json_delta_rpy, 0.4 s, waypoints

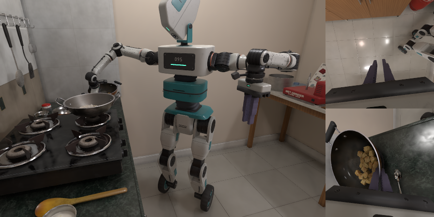R 175 -680 63, -49 -32 -81, 68 45 -58, 7. L 370 436 200, 0 0 -100, -64 -76 0, 20. Base. Camera 1189 500 545, -80 -47 -36, -50 86 -2

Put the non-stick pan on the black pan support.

{"right": {"position": {"x": 3.9, "y": 4.7, "z": 16.1}, "rotation": {"roll": 1.4, "pitch": -3.0, "yaw": 0.0}, "grip": 0.00}, "left": {"position": {"x": -0.2, "y": 0.9, "z": -0.4}, "rotation": {"roll": -0.1, "pitch": 0.0, "yaw": 0.0}}, "base": {"forward": 0.1, "left": 0.1, "turn_left": 0.0}}
